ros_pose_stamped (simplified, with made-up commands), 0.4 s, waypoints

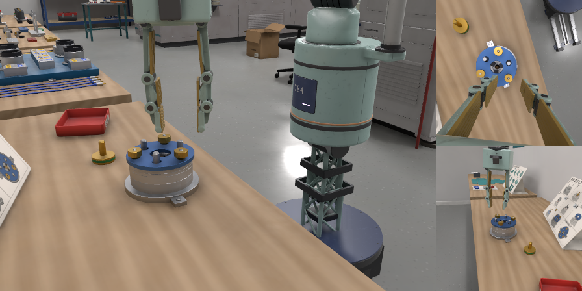R 803 471 998, -1 0 -100, -87 48 1, 60. Camera 1084 1135 1231, -44 -82 -37, -88 48 -1
pose: {position: {x: 0.8026, y: 0.4712, z: 0.9984}, orientation: {x: 0.508, y: -0.861, z: -0.004, w: 0.006}}
gripper: {position: 0.0599}

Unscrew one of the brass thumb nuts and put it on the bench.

pose: {position: {x: 0.8037, y: 0.4702, z: 0.9964}, orientation: {x: 0.511, y: -0.859, z: -0.001, w: 0.000}}
